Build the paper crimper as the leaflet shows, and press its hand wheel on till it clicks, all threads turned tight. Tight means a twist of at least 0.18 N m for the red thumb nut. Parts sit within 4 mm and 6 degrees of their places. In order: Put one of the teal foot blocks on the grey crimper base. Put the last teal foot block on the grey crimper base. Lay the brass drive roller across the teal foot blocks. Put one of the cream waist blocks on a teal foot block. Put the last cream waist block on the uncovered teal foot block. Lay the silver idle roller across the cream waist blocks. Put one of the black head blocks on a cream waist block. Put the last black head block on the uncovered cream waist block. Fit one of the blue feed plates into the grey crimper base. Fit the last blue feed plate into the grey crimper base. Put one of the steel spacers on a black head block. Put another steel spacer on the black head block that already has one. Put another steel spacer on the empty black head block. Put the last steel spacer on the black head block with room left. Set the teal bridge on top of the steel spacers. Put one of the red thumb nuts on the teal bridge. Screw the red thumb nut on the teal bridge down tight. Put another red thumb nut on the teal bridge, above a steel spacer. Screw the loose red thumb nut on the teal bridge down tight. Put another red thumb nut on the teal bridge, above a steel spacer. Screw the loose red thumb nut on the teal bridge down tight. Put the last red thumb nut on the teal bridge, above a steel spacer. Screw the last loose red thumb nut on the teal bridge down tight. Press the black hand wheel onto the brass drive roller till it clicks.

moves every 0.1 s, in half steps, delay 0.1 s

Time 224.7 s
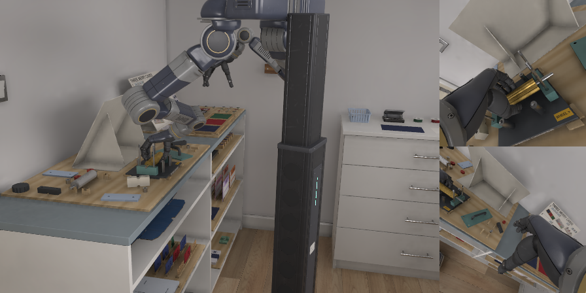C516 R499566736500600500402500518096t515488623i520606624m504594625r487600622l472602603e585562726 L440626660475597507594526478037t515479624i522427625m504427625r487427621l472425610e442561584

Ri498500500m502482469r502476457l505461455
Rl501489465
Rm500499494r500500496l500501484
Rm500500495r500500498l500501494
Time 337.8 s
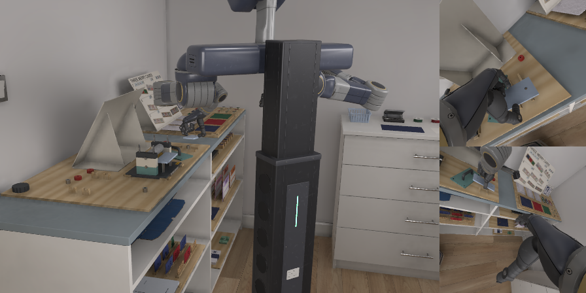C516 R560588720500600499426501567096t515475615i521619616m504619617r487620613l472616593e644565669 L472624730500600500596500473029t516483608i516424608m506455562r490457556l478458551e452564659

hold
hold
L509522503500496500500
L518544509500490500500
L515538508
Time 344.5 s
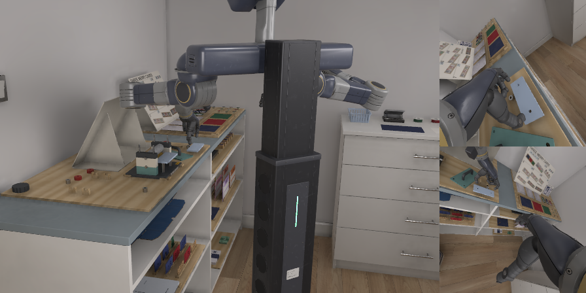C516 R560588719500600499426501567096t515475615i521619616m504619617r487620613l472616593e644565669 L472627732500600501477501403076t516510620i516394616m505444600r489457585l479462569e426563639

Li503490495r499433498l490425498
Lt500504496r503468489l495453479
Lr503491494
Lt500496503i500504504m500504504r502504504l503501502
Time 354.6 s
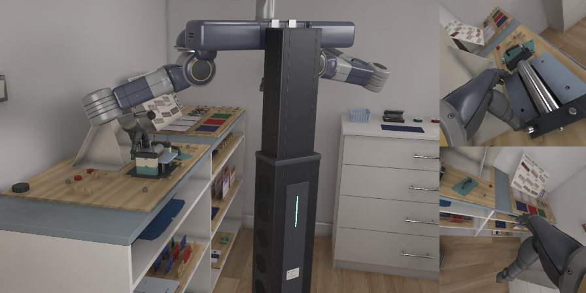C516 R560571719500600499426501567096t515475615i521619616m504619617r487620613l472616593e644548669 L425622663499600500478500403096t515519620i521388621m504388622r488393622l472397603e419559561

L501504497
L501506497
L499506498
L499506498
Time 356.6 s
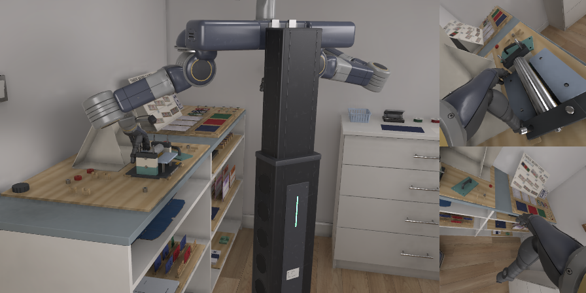C516 R560571719500600499426501567096t515475615i521619616m504619617r487620613l472616593e644548669 L425625663498600501478501403096t515520619i521385619m504387622r488393621l472396603e420561561

Lt499505497i500496497r500491494l501491493
Lt499503498r500492495
L498494501t500501499i500500499r500496497
L494488506l499496497
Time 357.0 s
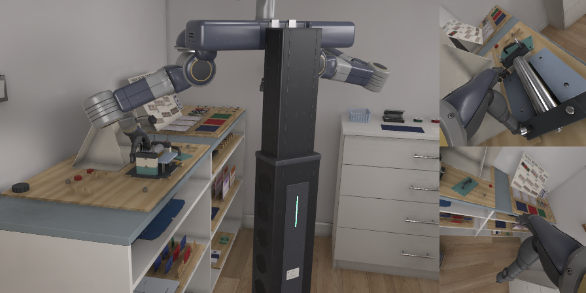C516 R560571719500600499426501567096t515475615i521619616m504619617r487620613l472616593e644548669 L425626663498600500478500403096t515526616i521381616m504381618r488383616l473390598e420561561

L493474517500498500500t500499500i500501501l499496497
L499458530500496500500
L516446545500496500500
L536440554500496500500e470470553
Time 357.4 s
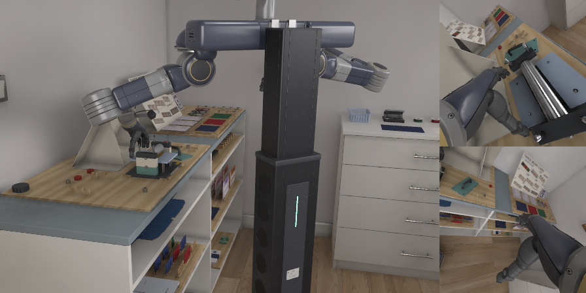C516 R560571719500600499426501567096t515475615i521619616m504619617r487620613l472616593e644548669 L424620666498600500479500402096t515525615i521381616m504380617r488380614l472385594e417558564

L546452555500494500500
L546474548500494500500
L536494535
L521506521502498499500
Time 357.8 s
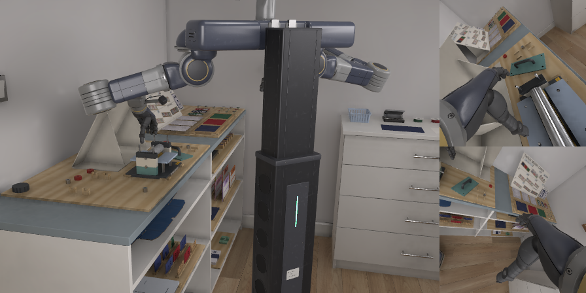C516 R560571719500600499426501567096t515475615i521619616m504619617r487620613l472616593e644548669 L433611678498600500483499401096t515525615i521382616m504380617r488380614l472385594e412554577

L509508508
hold
L499500498
hold
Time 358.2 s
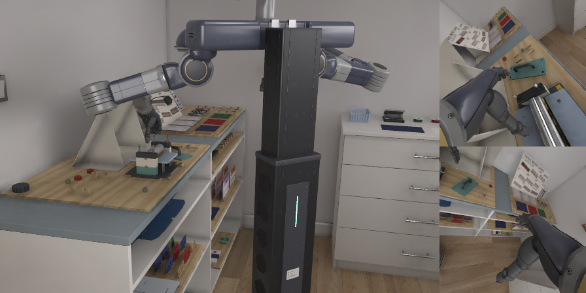C516 R560571719500600499426501567096t515475615i521619616m504619617r487620613l472616593e644548669 L436612681498600500484500401096t515525615i521382616m504380617r488380614l472385594e412556580

hold
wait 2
Lt500498502i498502502m500514502r500505502
Lt503495505i496507505m500547496r499533505l501515509
Lt502490506i495511506m501565477r501569484l504551510
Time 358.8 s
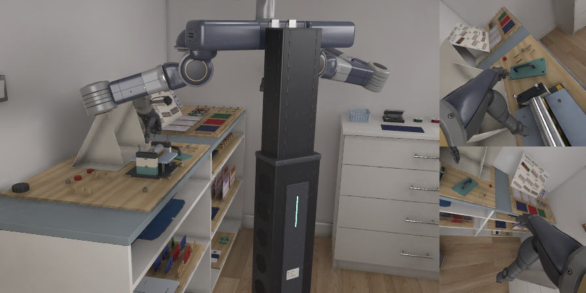C516 R560571719500600499426501567096t515475615i521619616m504619617r487620613l472616593e644548669 L436612682498600500484500401096t515525615i521382616m504381617r488381614l472385594e412556580

Lt502489505i496511505m502557457r502569460l506572486
Lt499492503r502541452l505558457
Lt498496502m501509483r501513471l502525457
Lm501502493r501502487l501504479
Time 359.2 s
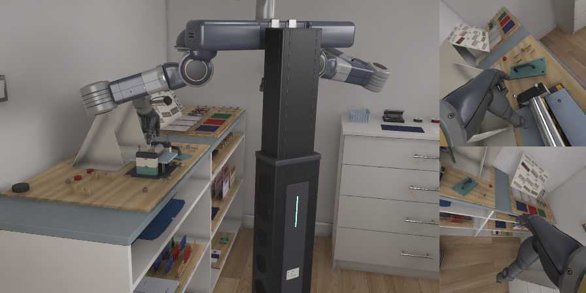C516 R560571719500600499426501567096t515475615i521619616m504619617r487620613l472616593e644548669 L436612681498600500484500401075t517513622i516394623m505454581r489458580l478458584e412556580

hold
Lr500499497l501500498
Lr500500498
hold
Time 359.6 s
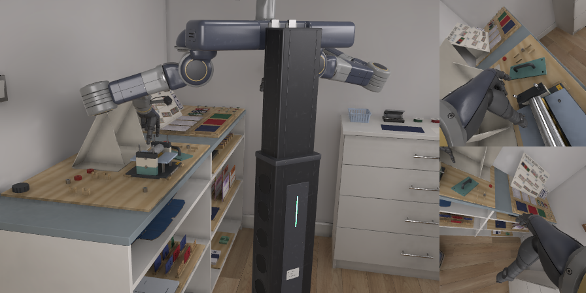C516 R560571719500600499426501567096t515475615i521619616m504619617r487620613l472616593e644548669 L436612681498600500484500401072t515512623i515394623m506456574r490459567l479462562e412556580

Ll500500499
hold
Ll500499499
L502498499
L506488506500498500500
L512476517
L523458539500496500500e488478550
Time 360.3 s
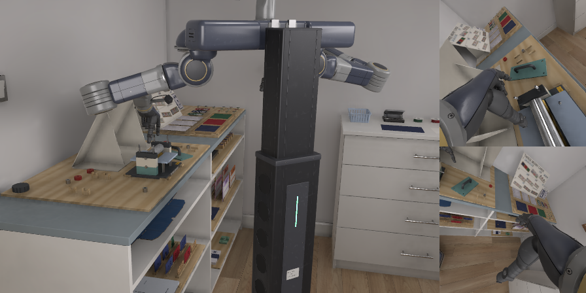C516 R560571719500600499426501567096t515475615i521619616m504619617r487620613l472616593e644548669 L436611682498600500485500401072t515512623i515394623m506456574r490460566l479461560e412555581

L531446559500492500500t500497501i499508502e488470577
L544454581500492500500t500489501i500519502e493472600
L553472597500492500500t500489501
L558492606500490500500t500488500i500512500
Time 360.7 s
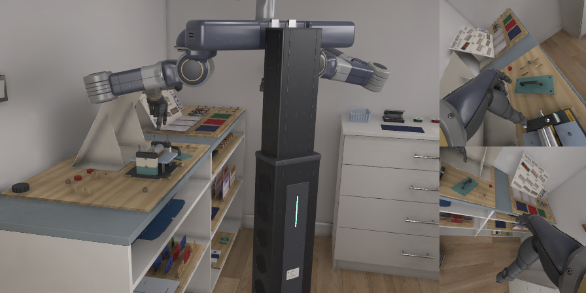C516 R560571719500600499426501567096t515475615i521619616m504619617r487620613l472616593e644548669 L443601695499600500489500401064t515508624i515403625m506456574r490460566l479461560e410550597

L561508609502490499500t500489500i500511500e535500625
L559526603502492499500t500487500i500512500
L552538595502492499500t500487500i500512500
L543560579502492499500t500489500i500512500
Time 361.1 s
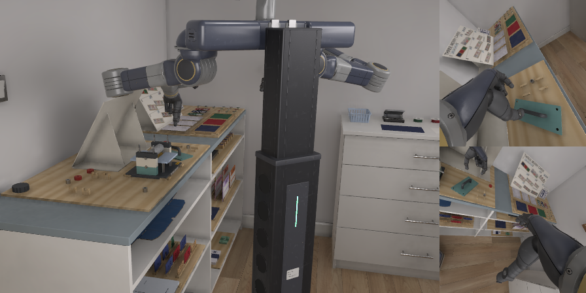C516 R560571720500600499426501567096t515475615i521619616m504619617r487620613l472616593e644548669 L457604721499600499497499400036t515491624i515423625m506456574r490460566l479461560e417550623

L534578563502492499500t500490500i500505500e554532565
L525582547502492499500t500491500i500506500
L518574536503494501500t500490500
L511554522503496501500t500498500i500507499r500500499l500500499
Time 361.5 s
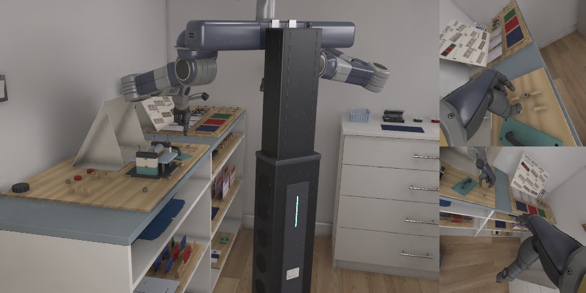C516 R560571720500600499426501567096t515475615i521619616m504619617r487620613l472616593e644548669 L464618734500600499502499400021t515480624i515430626m507456574r490460566l479461560e428556638

L505530509t500499500i500502500r500500499
L501512502t500497499i500504499
Lt501488497i501509497m500500498r500500498l501500498
Lt500498500i500501500m499500500r500500501l501500500
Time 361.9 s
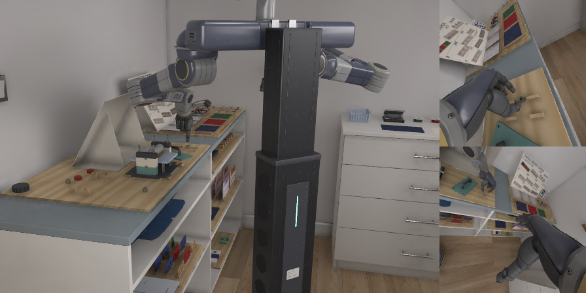C516 R560571719500600499426501567096t515475615i521619616m504619617r487620613l472616593e644548669 L466626738500600500504500400013t515474624i515436625m507456574r490460565l478461559e433560642

L499500496t501495499i501504499m500500499r500500499l500500499
Lt499504502i499493502m500500501r500500502l500500501
Lt500503501m500500501r500500501l500500501
hold
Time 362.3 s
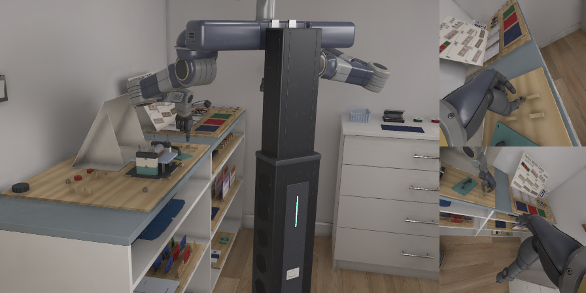C516 R560571720500600499426501567096t515475615i521619616m504619617r487620613l472616593e644548669 L466626738500600500504500400009t515471624i516437625m506456574r490460565l479461559e433560641

L497498497t500501500
hold
hold
hold
L499510496
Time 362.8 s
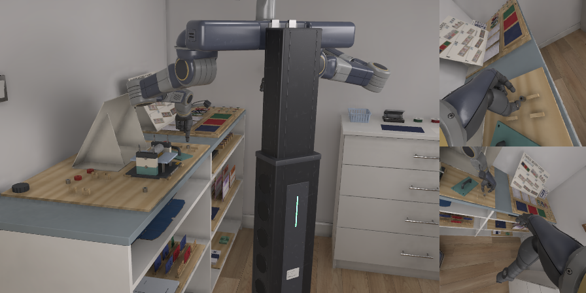C516 R560571720500600499426501567096t515475615i521619616m504619617r487620613l472616593e644548669 L466626738500600500504500400012t515472624i515434626m506456574r490460566l479461560e433560641

L501522496
L501532496e509510503
L499536496499498498500t500496500i500504500
L499526496t500495500i500505500
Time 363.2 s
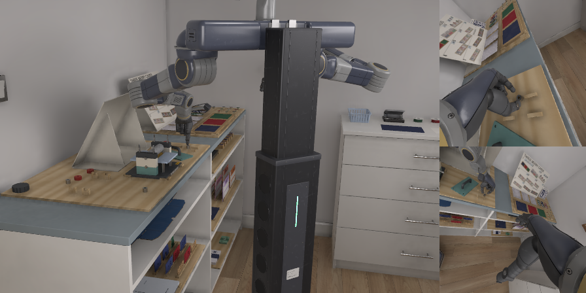C516 R560571720500600499426501567096t515475615i521619616m504619617r487620613l472616593e644548669 L466630738500600500504500400012t515472624i515434626m506456574r490460566l479461560e434562641

L499514496t500495500i500506500
Lt500496500
L501500497t500497499i501505499
Lt500493498i501508497m500500497r500499498l500500498
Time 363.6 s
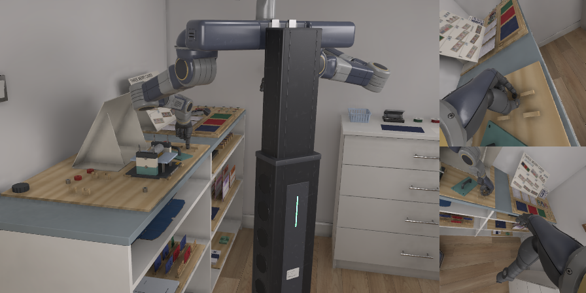C516 R560571720500600499426501567096t515475615i521619616m504619617r487620613l472616593e644548669 L466635738500600500505500400005t515468624i515439626m506456574r490460566l479461560e435564641

Lt501489497i502512496r500500497l501500497
L497498497i501510497m500500497
L498492494t502489497i502510497m500500497r500500497l501499497
L496482487m500500497r500500497
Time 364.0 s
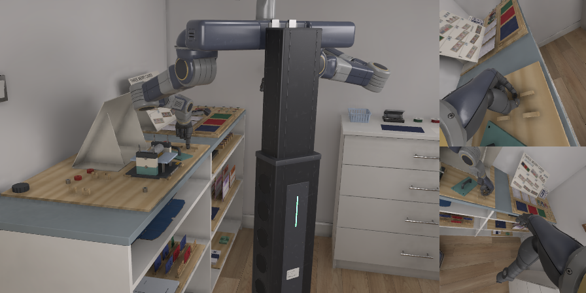C516 R560571720500600499426501567096t515475615i521619616m504619617r487620613l472616593e644548669 L466635738500600500505500400003t515467624i516442625m506456572r490460564l479461557e435564641

L491466465m500500497l500500498
L486454442m500500497r500500497l500500498
L478442417e441478437
L475434399m500500497r500499497l500499498e436472421
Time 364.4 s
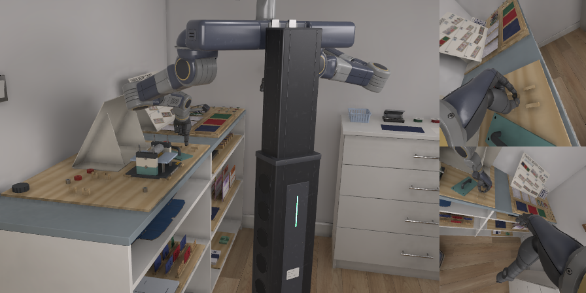C516 R560571720500600499426501567096t515475615i521619616m504619617r487620613l472616593e644548669 L464630733500600500505500400003t515466624i516441625m506456568r490460561l479460555e429563635

L473426393e440470414
L473424393m500500497r500499498l500499498e447466412
L475424393
L476428394
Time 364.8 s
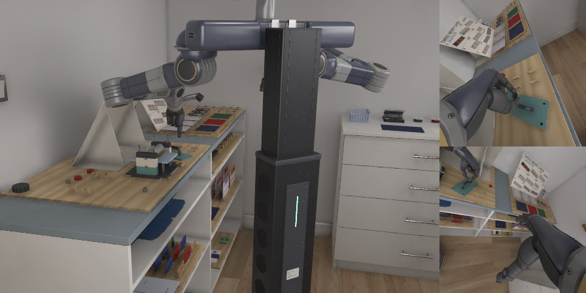C516 R560571719500600499426501567096t515475615i521619616m504619617r487620613l472616593e644548669 L458613709500600501505501400003t515466624i516441625m506456565r490459558l478459552e415556616

L474446397498502501500m500499499r499499499l500499499
L476468401e484476402
L480490414
L485506431
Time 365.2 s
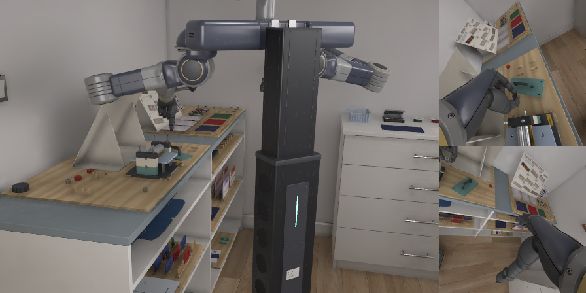C516 R560571719500600499426501567096t515475615i521619616m504619617r487620613l472616593e644548669 L453601690500600501504501400003t515466624i516441625m506455563r490458556l478458551e410551594

L490512455
L495508476
hold
hold
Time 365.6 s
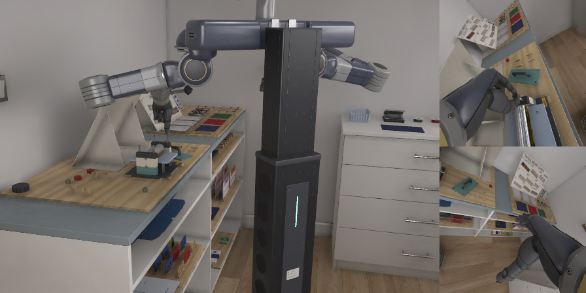C516 R560571719500600499426501567096t515475615i521619616m504619617r487620613l472616593e644548669 L450602677500600500504500400003t515466624i516441625m506455563r490458556l478458551e410551582

hold
hold
Lt503489497r500499499
L499500496
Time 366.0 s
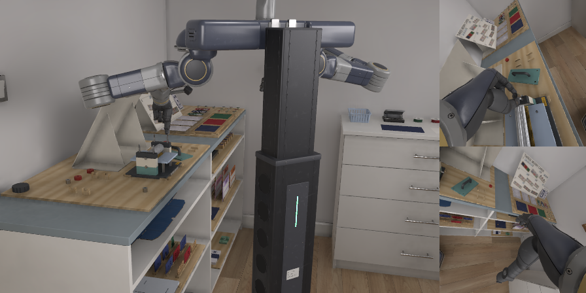C516 R560571719500600499426501567096t515475615i521619616m504619617r487620613l472616593e644548669 L450603677500600500504500400003t515466624i516441625m506455563r490458556l478458551e410551582

L497500497
L499502496
L499504496
L501506497
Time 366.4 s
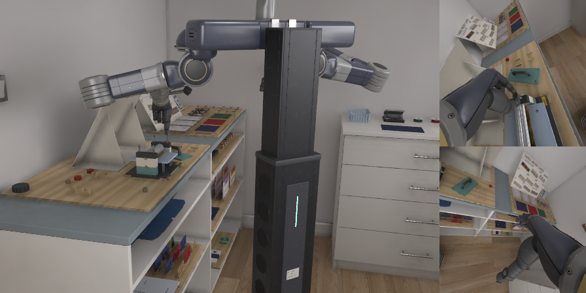C516 R560571719500600499426501567096t515475615i521619616m504619617r487620613l472616593e644548669 L450603676500600500504500400003t516466624i516441625m506455563r490457556l478458551e411551582

L501508497t501490497i501509497
L501510497
L499510498
L499510498
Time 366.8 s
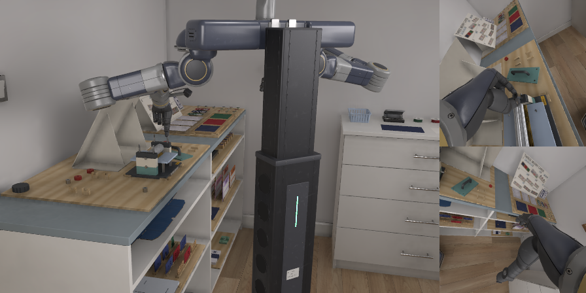C516 R560571719500600499426501567096t515475615i521619616m504619617r487620613l472616593e644548669 L450605676500600500504500400003t516466624i516441625m506455563r490457556l478458551e411552582

L499510498
L501510497
L501510497
hold
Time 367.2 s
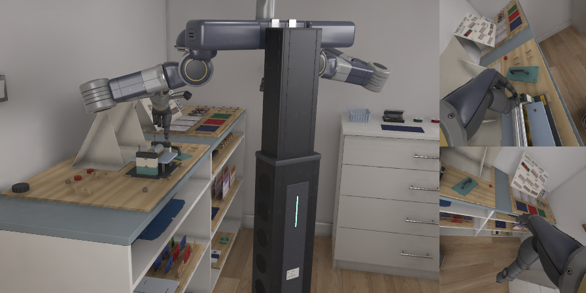C516 R560571719500600499426501567096t515475615i521619616m504619617r487620613l472616593e644548669 L450608676500600500504500400003t516466624i516441625m506455563r490457556l478458551e411554581

hold
hold
L501506497
L501514497t501492498i501507498e501504504
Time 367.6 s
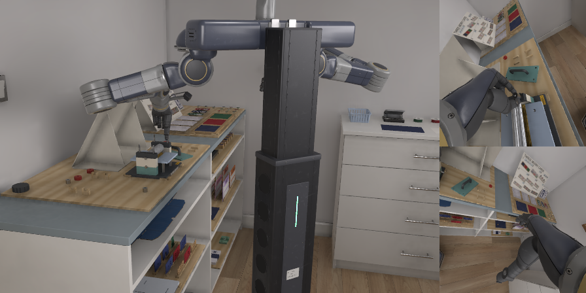C516 R560571719500600499426501567096t515475615i521619616m504619617r487620613l472616593e644548669 L450608676500600500504500400003t516466624i516441625m506455563r490457556l478458551e412555581

L499518498t500497499i500502499e501504502
L499516498t500501500i500499500
Lt500502500i500498500
L501502497t500503500i500497500
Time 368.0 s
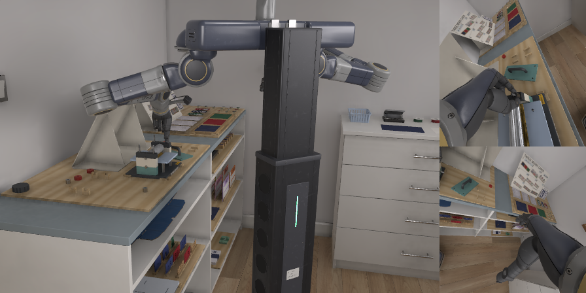C516 R560571719500600499426501567096t515475615i521619616m504619617r487620613l472616593e644548669 L450612676500600500504500400005t516467624i516440625m506455563r490457556l478458551e412556581

Lt500504500i499496500
Li499496500m500502503r500501504l500502504
Lt499502500m500501504l500501503
Lt499501500m500501508r500502507l501502506
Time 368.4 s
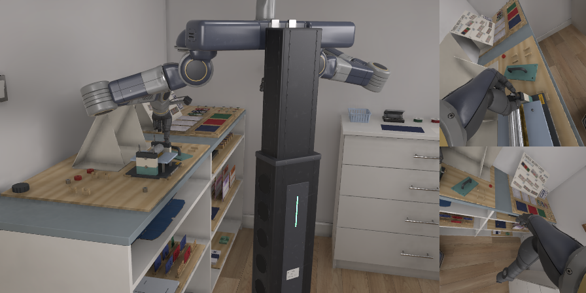C516 R560571719500600499426501567096t515475615i521619616m504619617r487620613l472616593e644548669 L450612676500600500504500400011t516471624i515435626m506456565r490458558l478459552e412556581

L499496496r500501503l501500503
L496490495m500500503r500500502l500500503
L486476488m500500502r500500502l500500502
L468460477m500500502
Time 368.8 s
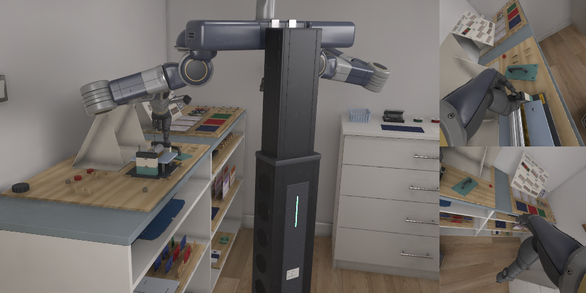C516 R560571719500600499426501567096t515475615i521619616m504619617r487620613l472616593e644548669 L449611676500600500504500400011t515472624i515434626m507457571r490459562l478460556e412555581

L450448461r500500502
L439444444m500500502r500500502l501500501
L440454427t500501500e525444406
L451474410
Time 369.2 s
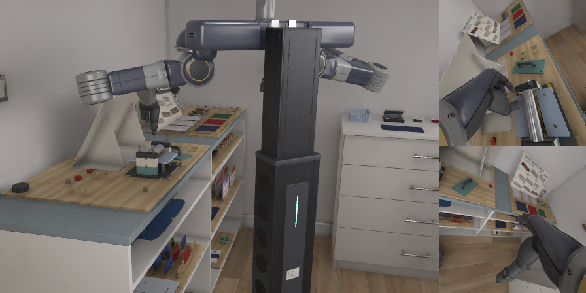C516 R560571719500600499426501567096t515475615i521619616m504619617r487620613l472616593e644548669 L439601668500600500504500400011t515472624i515434626m507457573r490459564l478460558e413546568

L461494401l500501501
L463508401
L449514415
L424512438r500500501e544500453
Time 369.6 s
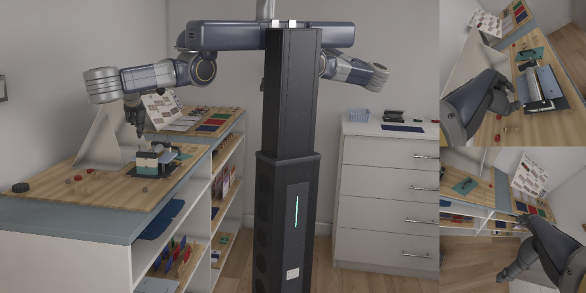C516 R560571719500600499426501567096t515475615i521619616m504619617r487620613l472616593e644548669 L429598648500600500504500400012t515473624i515434626m507457574r490459565l479461559e426541544

L401512457e519506481
L386512470e501516502
L382512476e486518517
L383512475
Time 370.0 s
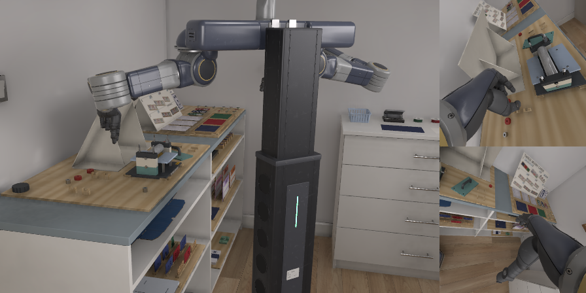C516 R560571719500600499426501567096t515475615i521619616m504619617r487620613l472616593e644548669 L406602637500600500504500400012t515473624i515434626m507457574r490459566l478461560e431543538

L393520472
L407536470
L420554466e487532525
L432568463e492532521
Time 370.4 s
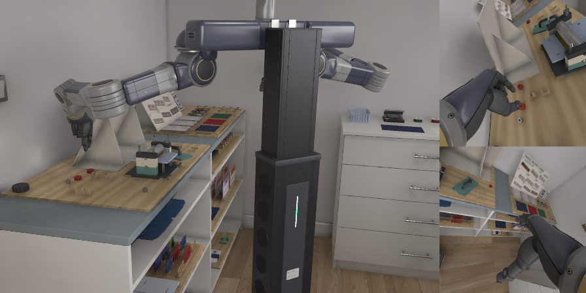C516 R559571719500600499426501567096t515475615i521619616m504619617r487620613l472616593e644548669 L383608631501600500504500400012t515473624i515434626m507457574r490459566l478461560e428549543

L444570463
L454564466
L467548475
L480528483
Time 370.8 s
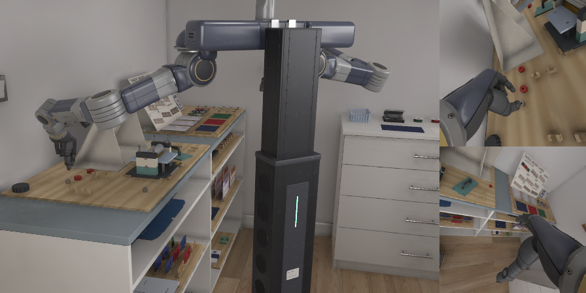C516 R559571719500600499426501567096t515475615i521619616m504619617r487620613l472616593e644548669 L371623623501600500504500400012t515473624i515434626m507457574r490459566l478461560e426557548

L491512492
hold
hold
hold
L501498497
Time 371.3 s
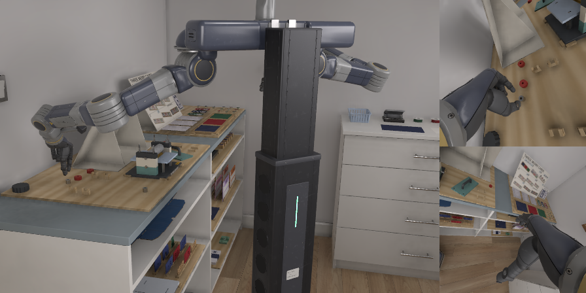C516 R559571719500600499426501567096t515475615i521619616m504619617r487620613l472616593e644548669 L369626622500600500504500400012t515473624i515434626m507457574r490459566l478461560e426560550

hold
hold
L504498499
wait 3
L500510500
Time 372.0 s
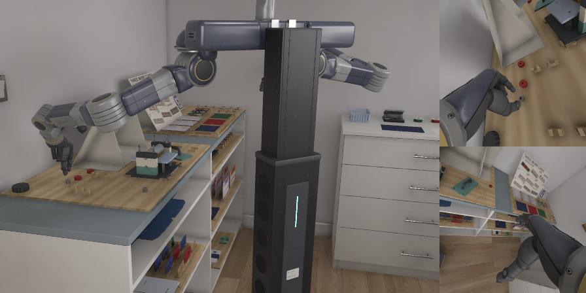C516 R560571719500600499426501567096t515475615i521619616m504619617r487620613l472616593e644548669 L369626622500600500504500400012t515473624i515434626m507457574r490459566l478461560e426560550

L500522500
L502532499e499512509
L503538501t500496500i500505500
L502528499t500495500i500506500
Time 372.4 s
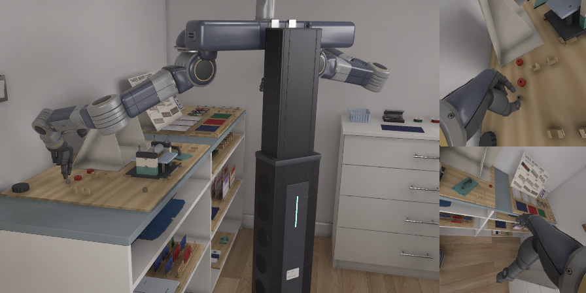C516 R559571719500600499426501567096t515475615i521619616m504619617r487620613l472616593e644548669 L369629622500600500504500400012t515473624i515434626m507457574r490459566l478461560e426562551

L502514499t500495500i500506500
Lt500496500
L502500499t500498499i501504499r500500499
Lt500493498i501508497m500500498r500500498l501500498
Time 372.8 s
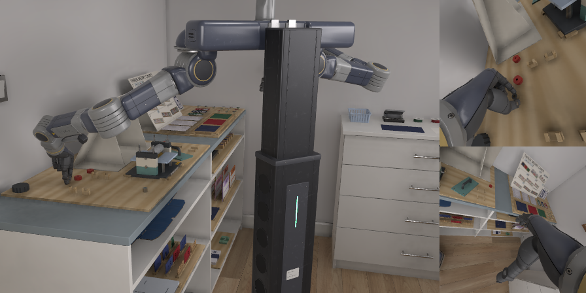C516 R559571719500600499426501567096t515475615i521619616m504619617r487620613l472616593e644548669 L369634622500600500504500400005t515468625i515440626m507457574r490459566l478461560e427564552

Lt501489497i502512496m500500497r500500497
Lt501489497m500500497r500500497l501500497
Lt502488497m500500497r500500497
L502494499m500500497r500500497l501500497
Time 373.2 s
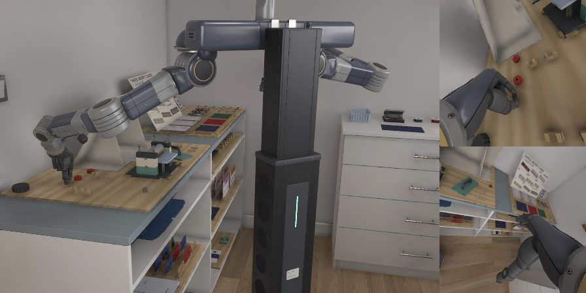C516 R559571719500600499426501567096t515475615i521619616m504619617r487620613l472616593e644548669 L369635622500600500504500400003t514467624i516442625m507457571r490460564l479461557e426564552

L504488501m500500497r500500497
L516474510m500500497r500500497l500500498
L530456522m500500497r500499497l500500498
L549442537e503466476
